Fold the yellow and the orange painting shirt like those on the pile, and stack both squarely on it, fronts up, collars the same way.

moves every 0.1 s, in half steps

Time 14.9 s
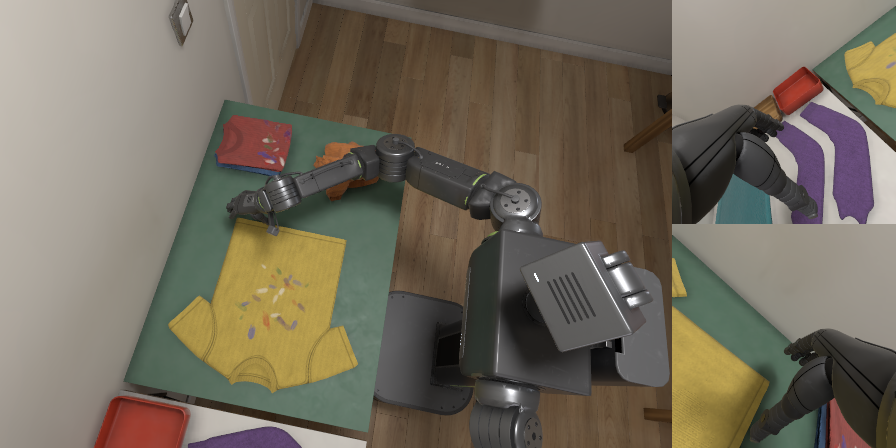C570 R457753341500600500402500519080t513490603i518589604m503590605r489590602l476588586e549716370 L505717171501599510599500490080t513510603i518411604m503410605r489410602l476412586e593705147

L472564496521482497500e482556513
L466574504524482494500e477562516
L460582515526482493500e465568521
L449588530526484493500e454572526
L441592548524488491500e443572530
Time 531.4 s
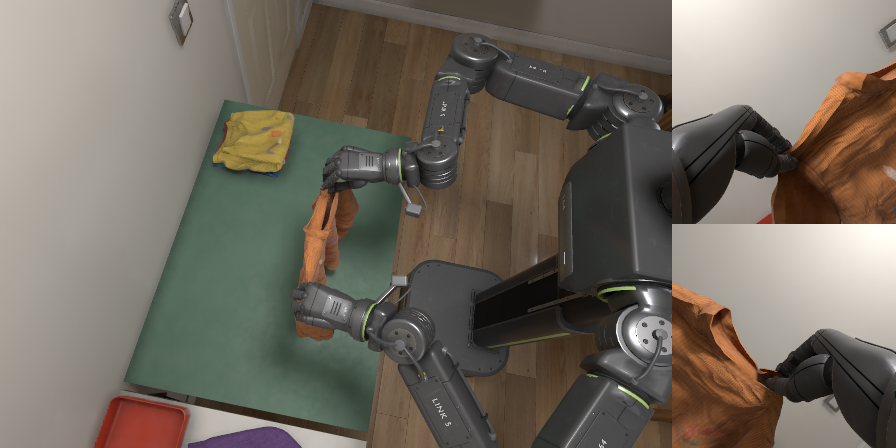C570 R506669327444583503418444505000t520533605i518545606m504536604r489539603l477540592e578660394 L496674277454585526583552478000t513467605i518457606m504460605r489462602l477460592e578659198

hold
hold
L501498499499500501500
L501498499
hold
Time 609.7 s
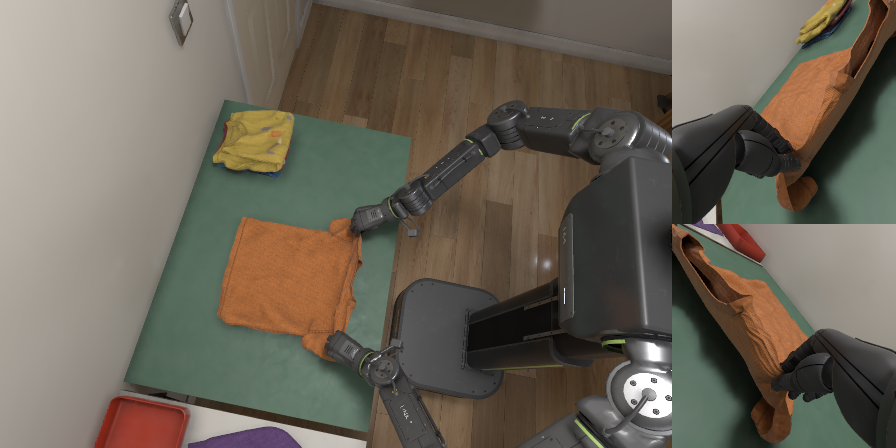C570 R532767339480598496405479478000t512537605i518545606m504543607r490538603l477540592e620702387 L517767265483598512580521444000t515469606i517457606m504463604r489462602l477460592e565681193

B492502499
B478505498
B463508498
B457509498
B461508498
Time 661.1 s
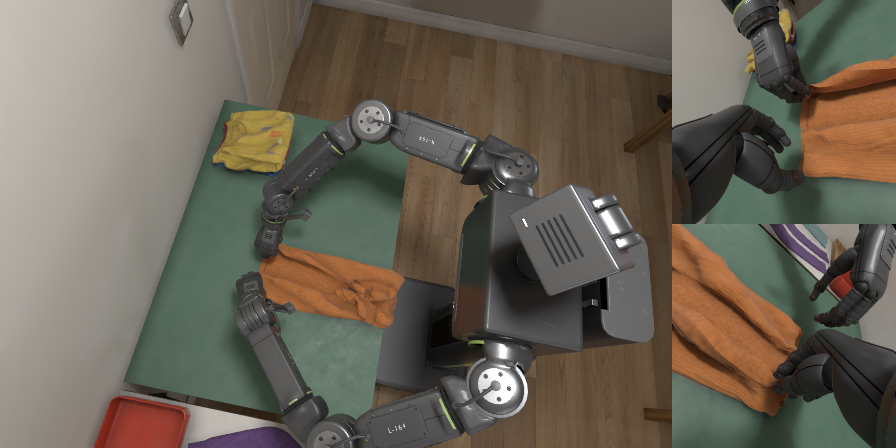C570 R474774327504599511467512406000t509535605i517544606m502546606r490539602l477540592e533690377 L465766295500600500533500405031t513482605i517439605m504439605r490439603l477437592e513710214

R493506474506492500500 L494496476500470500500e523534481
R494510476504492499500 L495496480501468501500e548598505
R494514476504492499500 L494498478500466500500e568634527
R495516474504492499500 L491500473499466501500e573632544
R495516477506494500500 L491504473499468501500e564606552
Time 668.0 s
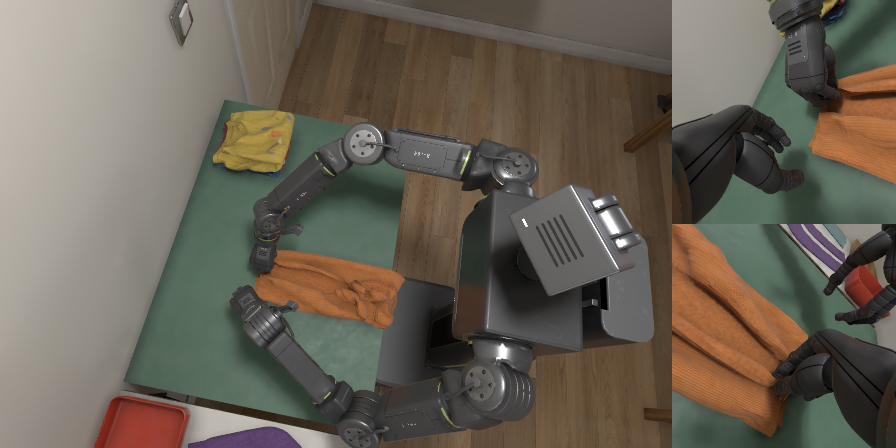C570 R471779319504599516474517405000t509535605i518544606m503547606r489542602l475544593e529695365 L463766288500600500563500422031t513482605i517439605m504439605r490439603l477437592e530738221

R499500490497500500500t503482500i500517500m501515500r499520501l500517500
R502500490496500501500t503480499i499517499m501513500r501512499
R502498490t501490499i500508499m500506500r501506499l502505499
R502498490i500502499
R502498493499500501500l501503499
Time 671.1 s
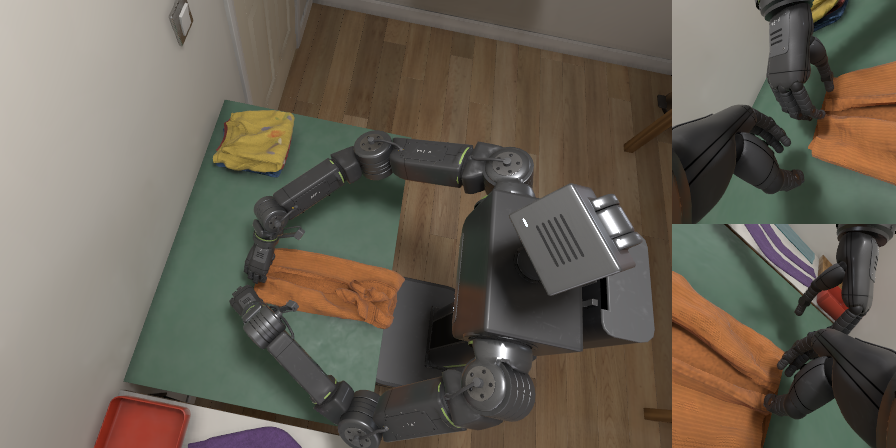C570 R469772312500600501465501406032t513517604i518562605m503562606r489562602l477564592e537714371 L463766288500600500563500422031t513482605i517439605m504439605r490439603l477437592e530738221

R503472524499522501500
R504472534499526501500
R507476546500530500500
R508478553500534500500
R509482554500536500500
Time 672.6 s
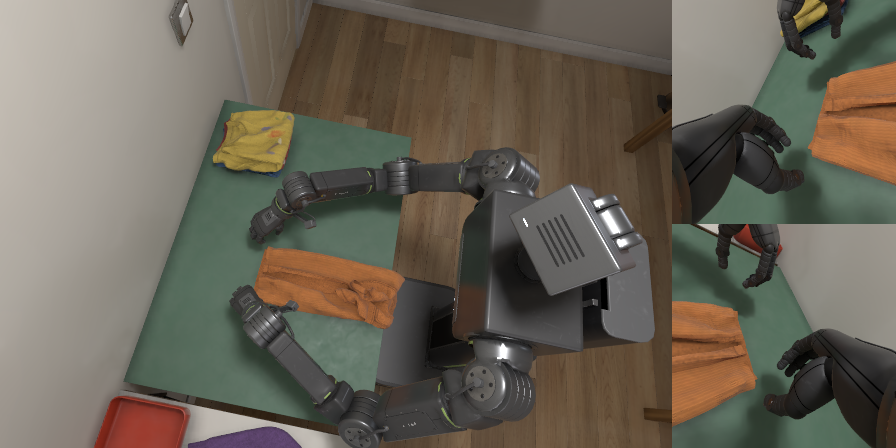C570 R471764334500600499411500454032t513517604i518562605m503562606r489562602l477564592e559741368 L463766288500600500563500422031t513482605i517439605m504439605r490439603l477437592e530738221

R504500504501510499500e504516472
hold
hold
R501498499501500501500
hold
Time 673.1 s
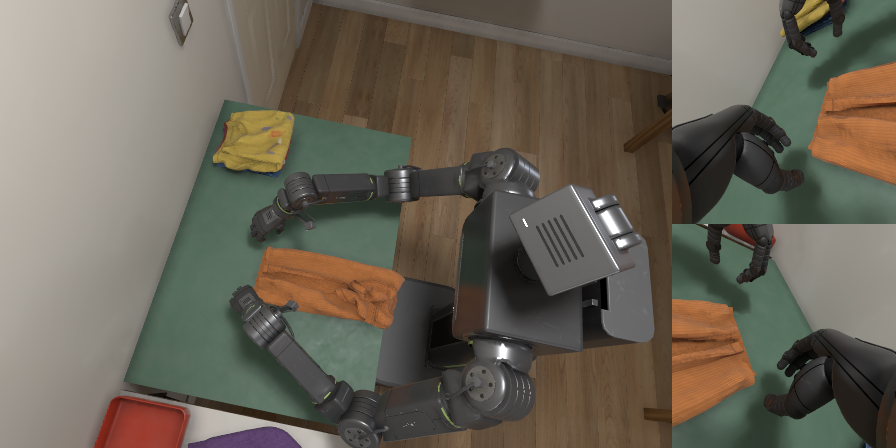C570 R471764334500600500409500458032t513517604i518562605m503562606r489562602l477564592e559743364 L463766288500600500563500422031t513482605i517439605m504439605r490439603l477437592e530738221

hold
hold
R501500501
R501500501500498500500t500495500i500505500m500505499r500505500l500505500
R504498502500494500500t500493500i500507500m500507499r500507500l500507500
R507496502500486500500m500506500
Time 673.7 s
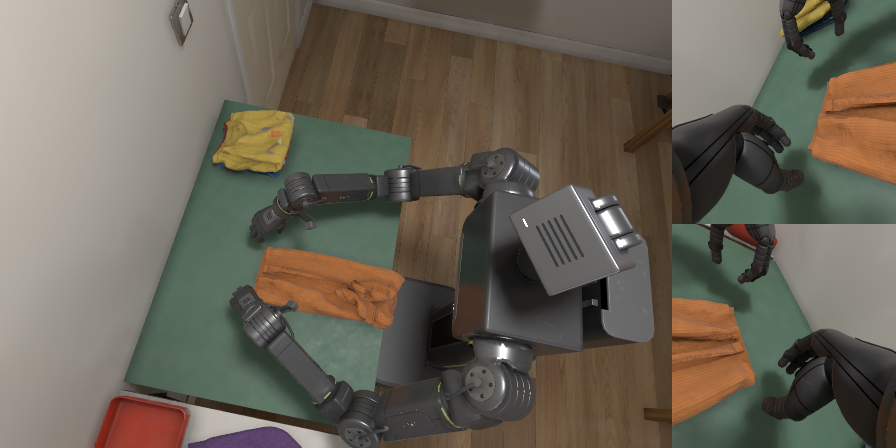C570 R471765334500600500410500456041t513512604i518567605m503567605r489567602l477569592e559743365 L463766288500600500563500422031t513482605i517439605m504439605r490439603l477437592e530738221

R511494503500478500500
R517494504500468500500e496482534
R520492504500460500500e495474548
R524492505500456500500e495466556
R525490504499454501500e495464554
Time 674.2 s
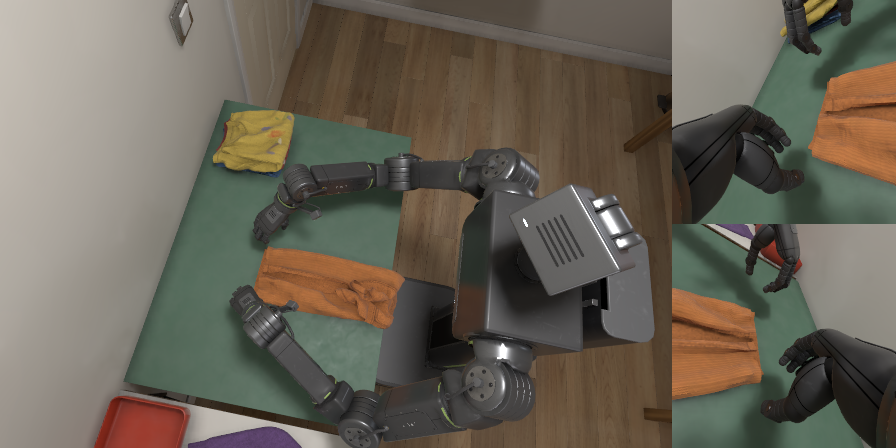C570 R474763335500600501424500435045t513510604i518569605m503569605r489569602l477571592e559739372 L463766288500600500563500422031t513482605i517439605m504439605r490439603l477437592e530738221

R530492503497456500500e495464551
R531492501499460499500e495466545
R534492499499464499500e497470541
R539490492500470500500e503472538
R546490485500474500500e507472540
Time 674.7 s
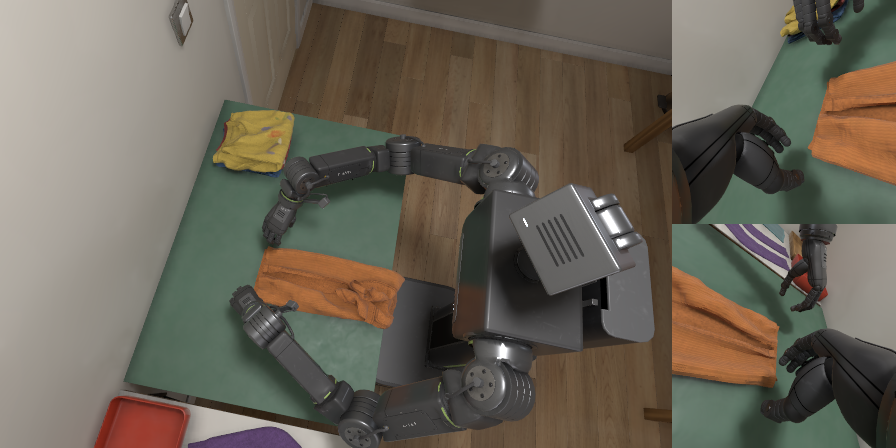C570 R481762335499600500445500417045t513510604i518569605m503569605r489569602l477571592e559733382 L463766288500600500563500422031t513482605i517439605m504439605r490439603l477437592e530738221

R556490478500476500500e511470544
R566490472499476499500e515474543
R575490466499478499500e520482536
R579492462499482499500e521482535
R582492460499488499500e521486529
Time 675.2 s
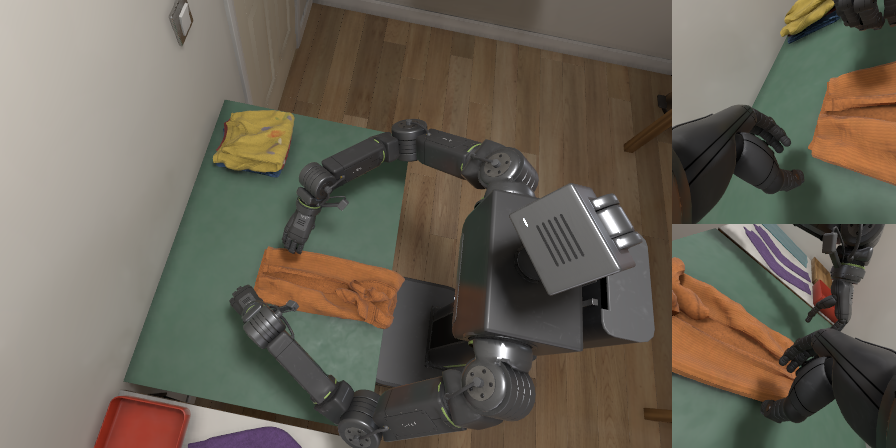C570 R495760328499600500458500409045t513510604i518569605m503569605r489569602l477571592e563728391 L463766288500600500563500422031t513482605i517439605m504439605r490439603l477437592e530738221

R583494457499492499500e523494522
R584496453
R589500449
R592500443
R592500440
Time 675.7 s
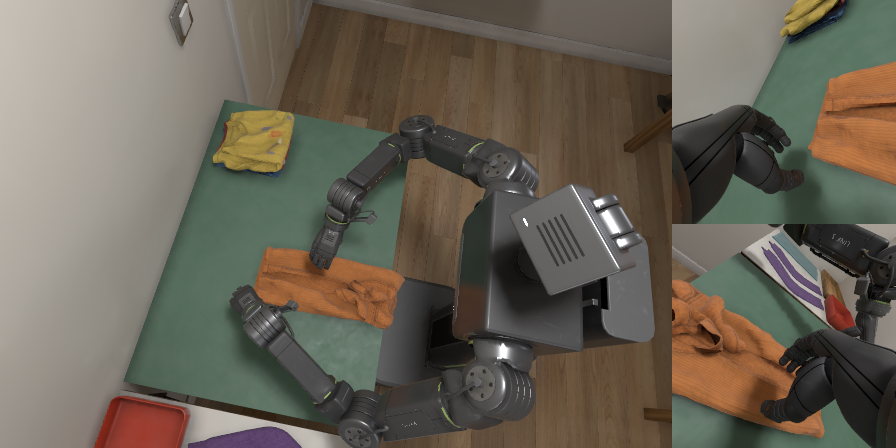C570 R513760318499600500460500408045t513510604i518569605m503569605r489569602l477571592e569729394 L463766288500600500563500422031t513482605i517439605m504439605r490439603l477437592e530738221

R590498439
R585498441e527546470
R574498448e535562452
R563500456e539568445
R548506467e538556449
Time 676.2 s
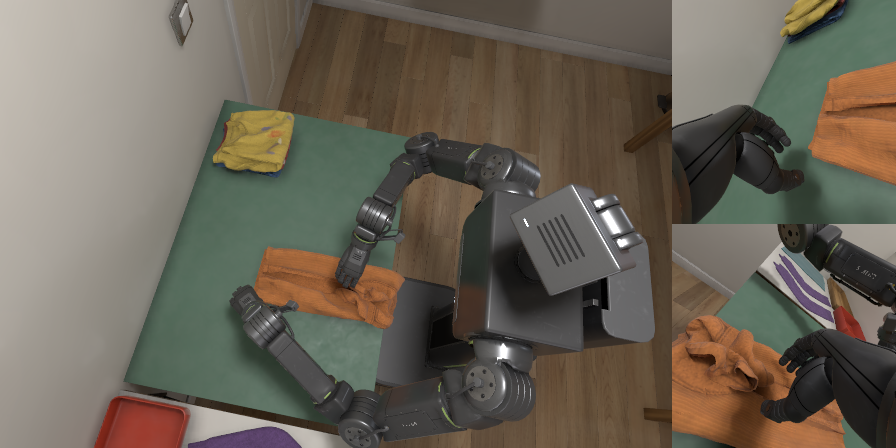C570 R529760307500600500460500408045t513510604i518569605m503569605r489569602l477571592e575739388 L463766288500600500563500422031t513482605i517439605m504439605r490439603l477437592e530738221

R538514473500502500500e536544459
R532522479501504499500e535534468
R528524483500504500500e532528473
R522522485500504500500e526520481
R515518489e519514488
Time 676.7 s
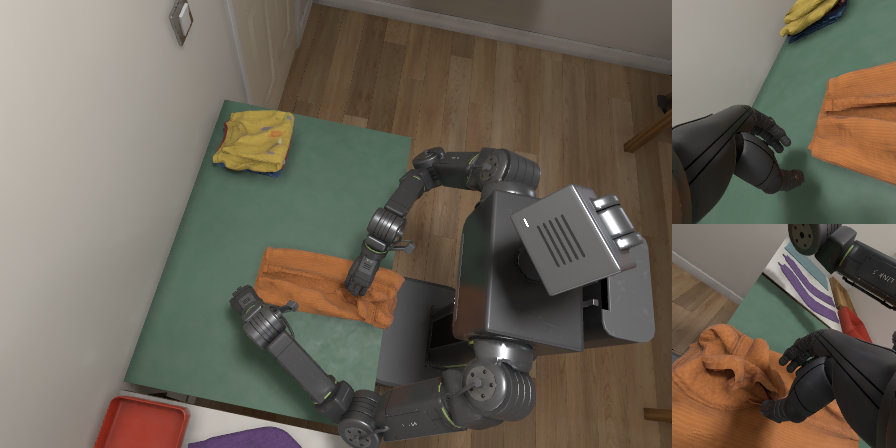C570 R535764303500600500458500409045t513510604i518569605m503569605r489569602l477571592e583746381 L463766288500600500563500422031t513482605i517439605m504439605r490439603l477437592e530738221

R509510495500502500500
hold
hold
hold
R504508499
R509518498
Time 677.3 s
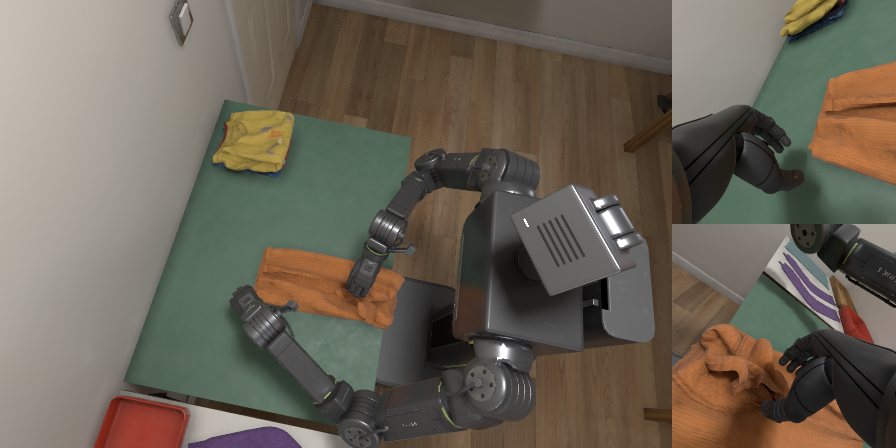C570 R535766302500600500458500409045t513510604i518569605m503569605r489569602l477571592e585747380 L463766288500600500563500422031t513482605i517439605m504439605r490439603l477437592e530738221

R513530496
R514538495
R514536495
R513530496
R509520498
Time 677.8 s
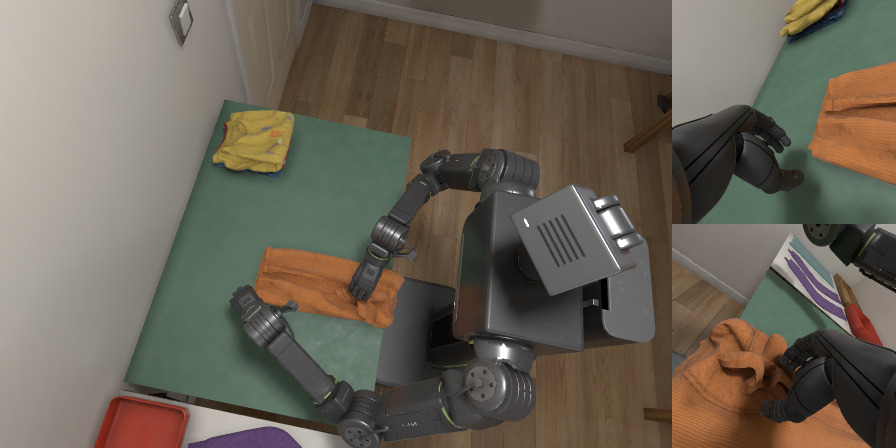C570 R538773301500600500458500409045t513510604i518569605m503569605r489569602l477571592e589748380 L463766288500600500563500422031t513482605i517439605m504439605r490439603l477437592e530738221

hold
hold
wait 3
Rt500504500i500497500m500497500r500497500l500496500
R503500503t500506500i500495500m500495500r500495500l500494500
Ri500495500m500495500r500495500
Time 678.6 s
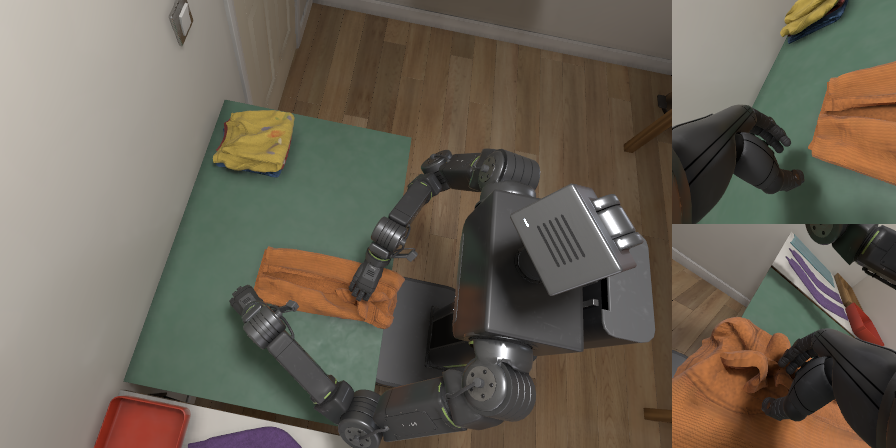C570 R538774301500600500458500409038t513514604i518565605m503565605r489566602l477566592e590749380 L463766288500600500563500422031t513482605i517439605m504439605r490439603l477437592e530738221

R504502504t500504500i500495500m500495500r500495500l500494500
Rt500504500i500496500m500495500r500495500l500494500
R503502503i500496500m500495500r500494500l500494500
R503502503t500503500i500496500m500495500r500494500l500495500
R503502503t500504500i500496500m500495500r500494500l500495500
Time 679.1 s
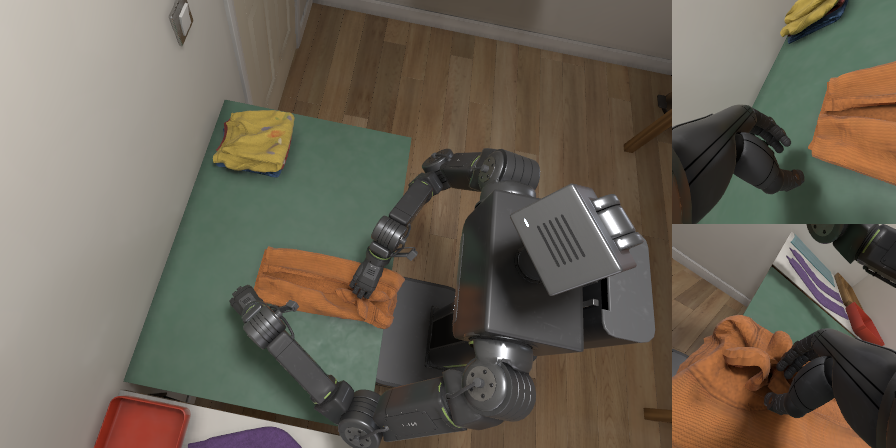C570 R538774302500600500458500409026t513519604i518559605m503558605r489557602l476558592e591748381 L463766288500600500563500422031t513482605i517439605m504439605r490439603l477437592e530738221

R503502503i500496500m500495500r500494500l500495500
R503502503t500504500i500496500m500495500r500494500l500495500
R504502504t500504500i500496500m500495500r500494500l500495500
Rt500504500i500496500m500495500r500494500l500495500
R504502504t499504500i500496500m500495500r500494500l501495500
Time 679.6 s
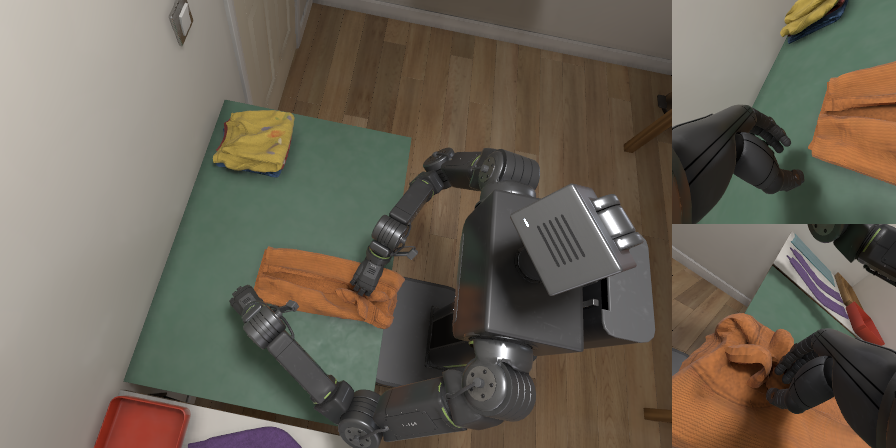C570 R539775303500600500458500409014t513525604i518553605m503550605r489548603l476550592e592748381 L463766288500600500563500422031t513482605i517439605m504439605r490439603l477437592e530738221

Rt499504500i500496500m500494500r500494500l501495500
Rt500504500i500496500m500494500r500494500l500495500
R503500500t500505500i500496500m500494500r500494499l500495500
Rt500505500i500496500m500494499r500494499l500495500
Rt500505500i500496500m500494499l500495500
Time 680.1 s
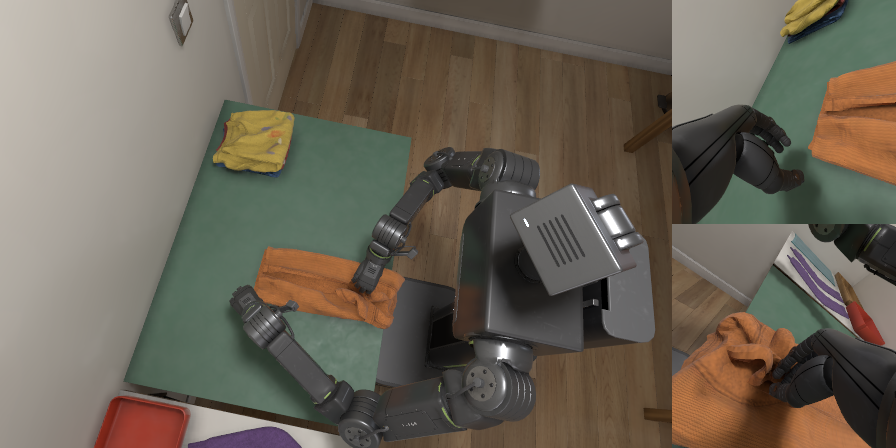C570 R539775303500600500458500409000t513531604i518547605m503541605r489539602l477543592e592748382 L463766288500600500563500422031t513482605i517439605m504439605r490439603l477437592e530738221

Rt500505500i500496500
Rt500505500i500495500
Rt500505500m501500500r500502500
Rt500506498i500497499m501501499r500504500l500504500
Rt500504498m500502499
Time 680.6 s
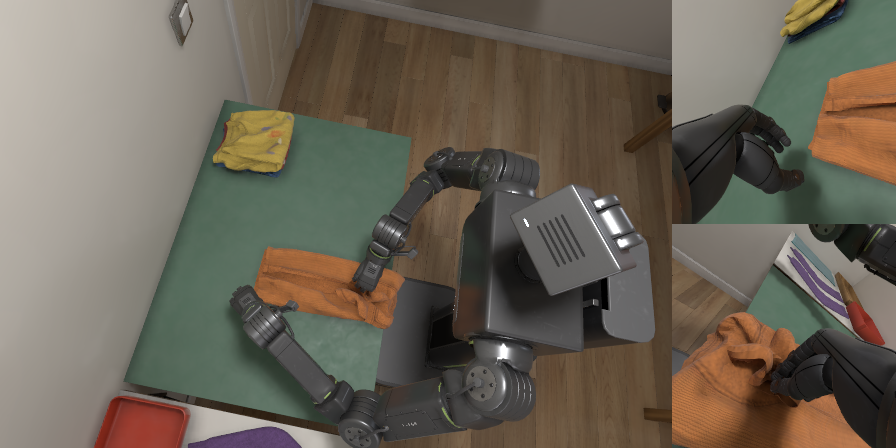C570 R539775303500600500458500409000t513535605i518543606m504540605r489540602l477542592e592748382 L463766288500600500563500422031t513482605i517439605m504439605r490439603l477437592e530738221

Rt501509497i499495498m500496499r500499500l500499500
Rt502517493i499491496m500493498
Rt503523490i499488495m501491497
R501500499
hold
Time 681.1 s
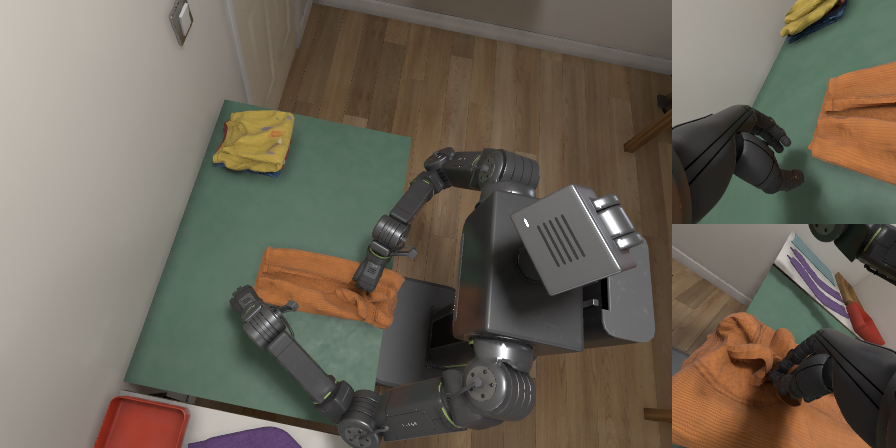C570 R539775303500600500458500409000t513542603i520544606m503536604r489539602l476540592e592748382 L463766288500600500563500422031t513482605i517439605m504439605r490439603l477437592e530738221

hold
Rt503515492
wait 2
R503500503
R503500506t503513493
R504502513
R505502517
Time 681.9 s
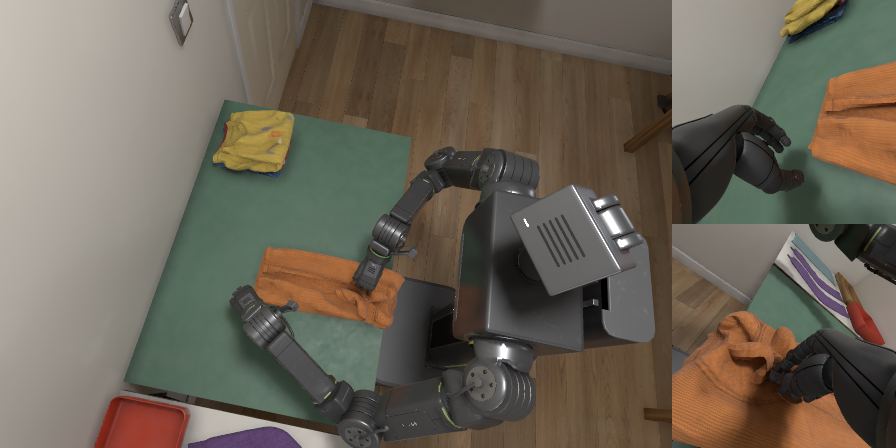C570 R539775304500600500458500409000t512545601i520542605m503536604r489539602l476540592e592747382 L463766288500600500563500422031t513482605i517439605m504439605r490439603l477437592e530738221

R505502520
R506504522
R505506523e507484523
R506510522t501499501i497497499m501503500r500503500l500502500
R506512522t501496501i497498499m501504500l500504500
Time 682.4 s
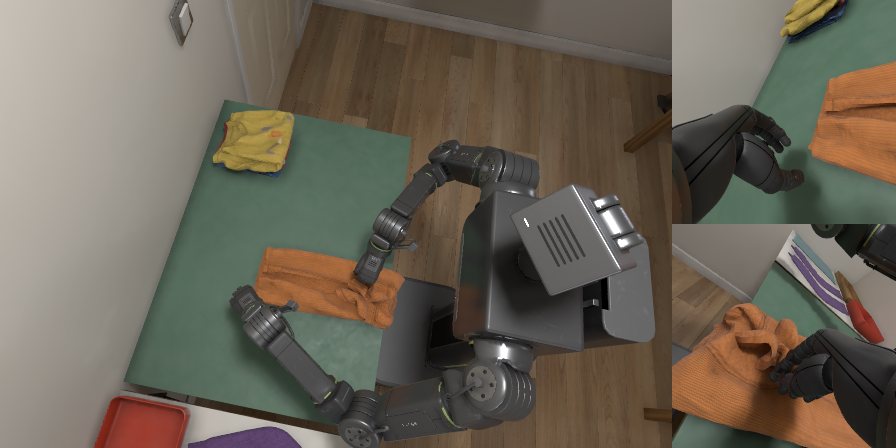C570 R540776309500600500458500409000t512545602i520542605m503537605r489539602l477540592e595745387 L463766288500600500563500422031t513482605i517439605m504439605r490439603l477437592e530738221

R505514520t500492502i499500500m500505500
R503514519t500493501m500503501
R504512513t499496500i500496499
R502508509
Ri500497499
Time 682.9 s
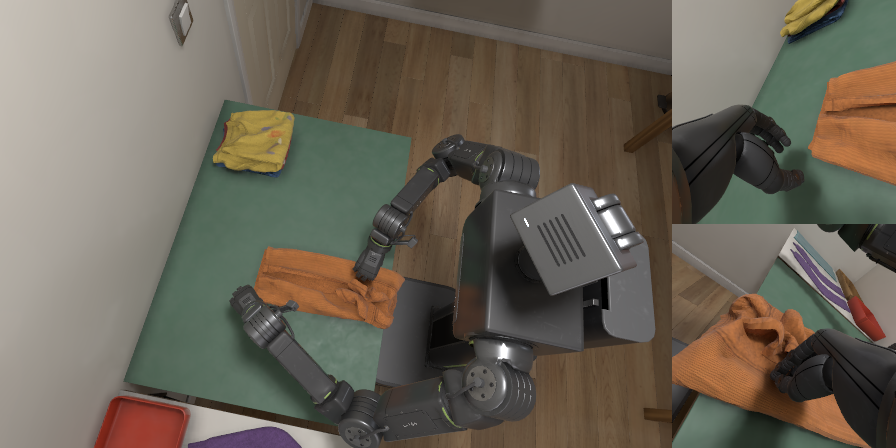C570 R541779312500600500458500409000t513542601i519545606m504538604r489542602l476544592e597743389 L463766288500600500563500422031t513482605i517439605m504439605r490439603l477437592e530738221

hold
Rt498496500
Ri499499500
hold
R501496499t498496501i500499500m499504502r500501501l500501500
R503490497t498489502i501505501m499509502r500507501l499506501
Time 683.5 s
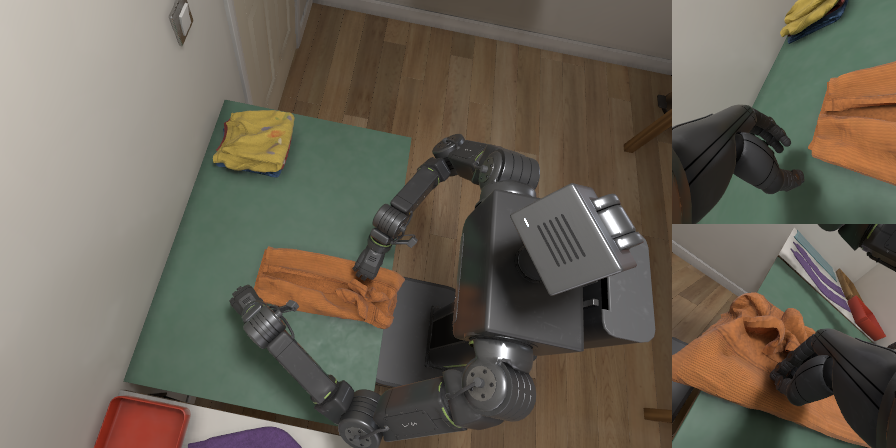C570 R540779312500600500458500409000t513541600i520545606m504537603r489542602l476544592e597743389 L463766288500600500563500422031t513482605i517439605m504439605r490439603l477437592e530738221

R505482493t497478503i502514502m499519503r500516501l499513501
R506474489t497472502i500521501m499523503r500518500l500519500
R506466486t499479501i500517500m500519500r501512500
R508466485i499513499r501509499l501509499
R509470481t501496500i499508498m501506499r500506500l501505499
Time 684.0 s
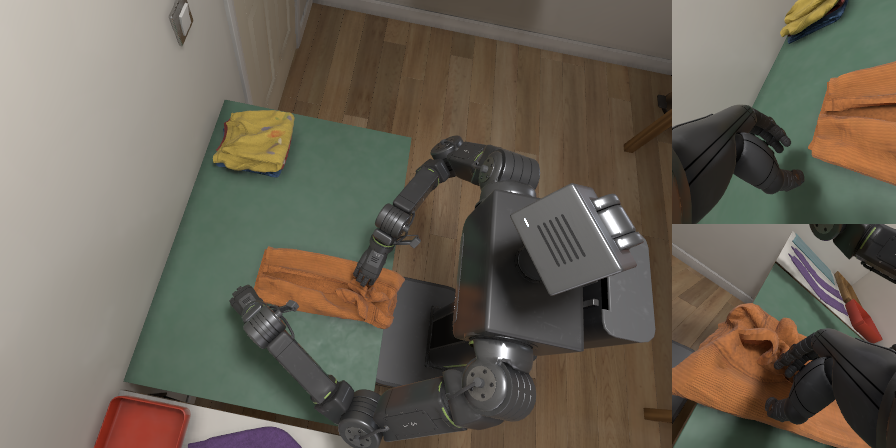C570 R541774310500600500458500409036t511513603i520563608m503563605r490561602l476563592e596744388 L463766288500600500563500422031t513482605i517439605m504439605r490439603l477437592e530738221

R511480476t501500501i498503498
R513486472
R513492467t501501501l500501500
R513494464i500499500e487516474
R511496468t501501501i499499499e488514475
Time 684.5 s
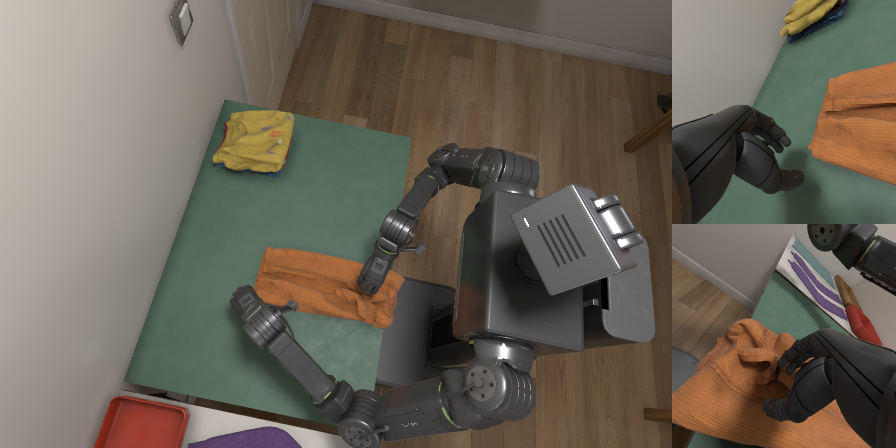C570 R543771304500600500458500409039t512513604i518566606m503565605r489565603l477567592e594747384 L463766288500600500563500422031t513482605i517439605m504439605r490439603l477437592e530738221

R508498476
R506504486
R505512493
R504522496
R504530499
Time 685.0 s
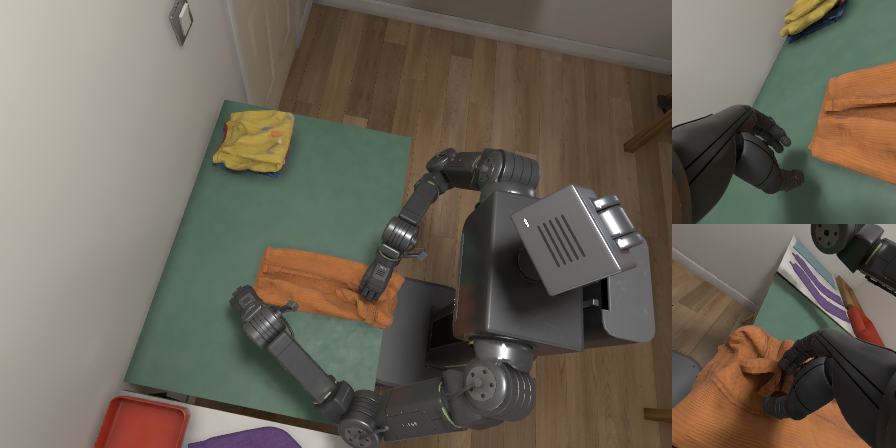C570 R544773301500600500458500409038t512514605i517565605m503565605r489565603l477567592e594748381 L463766288500600500563500422031t513482605i517439605m504439605r490439603l477437592e530738221

R503534500
R503534500
R503530500
R503522500
hold
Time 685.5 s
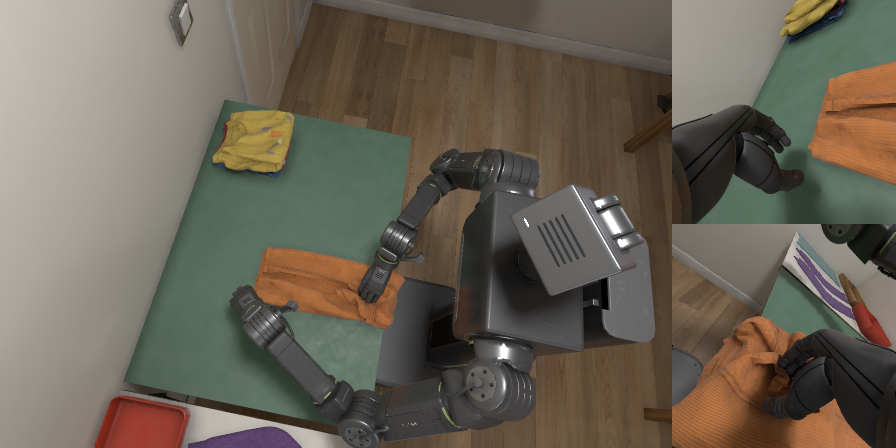C570 R545780301500600500458500409038t512514605i517565605m503565605r489565603l477567592e597749381 L463766288500600500563500422031t513482605i517439605m504439605r490439603l477437592e530738221

hold
hold
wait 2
Rt500505500i500496500m500495500r500494500l500494500
R501500501
Rt500505500i500496500m500495500r500494500l500494500
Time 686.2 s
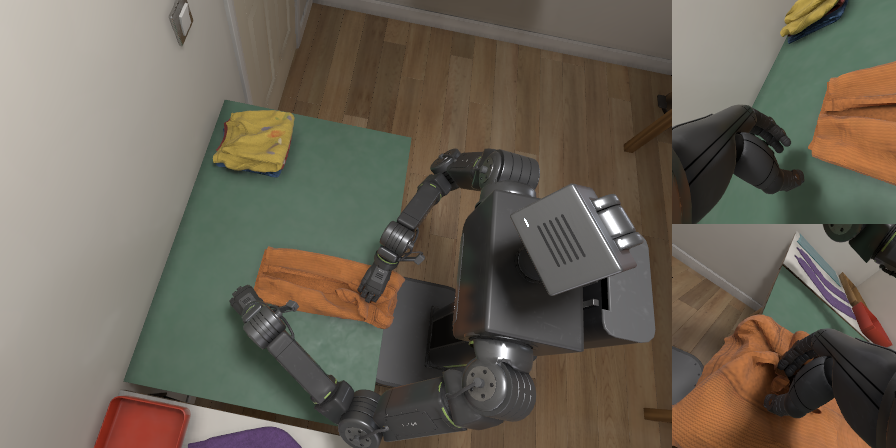C570 R545780301500600500458500409030t512518605i517561605m503561605r489560603l477562592e597749381 L463766288500600500563500422031t513482605i517439605m504439605r490439603l477437592e530738221

R503500503t500504500i500496500m500495500r500494500l500494500
Rt500504500i500496500m500495500r500494500l500495500
R504498502t500504500i500496500m500495500r500494500l500495500
R504498502t500505500i500496500m500495500r500494499l500495500
R503500503t500505500i500496500m500495500r500494500l500495500
